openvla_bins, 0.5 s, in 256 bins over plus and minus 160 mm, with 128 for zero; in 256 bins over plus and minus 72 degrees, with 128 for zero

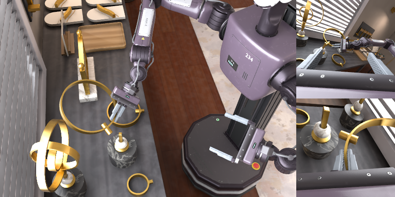R -138 80 1275, -48 87 9, -86 -45 -25, 8. L 233 109 997, -86 -37 35, 44 -89 14, 110. Camera 1223, 1 -59 -81

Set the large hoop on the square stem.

151 100 89 156 66 145 1 128 128 128 128 128 128 255
